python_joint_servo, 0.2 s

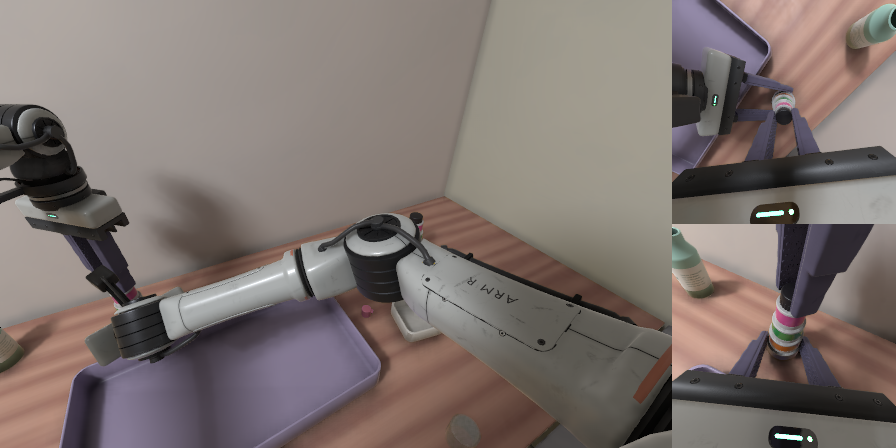R joints 80 -4 -103 71 -146 53 77, 623 154 22, 71 30 -64, 39 -92 0, 56. L joints 103 11 -109 41 -69 88 -11, 627 155 125, 1 0 -100, 64 77 1, 27. Torso joints 296. Base. Camera 149 -38 483, 74 -36 -56, -43 -90 0
right.servo_j([1.401, -0.069, -1.791, 1.233, -2.550, 0.925, 1.345])
right.gripper.move(0.056)
left.servo_j([1.797, 0.188, -1.907, 0.722, -1.211, 1.542, -0.200])
left.gripper.move(0.027)
torso.move(0.296)
base.move(0.000, 0.000, 0.000)

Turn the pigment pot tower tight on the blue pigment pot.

right.servo_j([1.401, -0.068, -1.792, 1.230, -2.547, 0.920, 1.340])
right.gripper.move(0.046)
left.servo_j([1.778, 0.184, -1.871, 0.700, -1.243, 1.561, -0.679])
left.gripper.move(0.000)
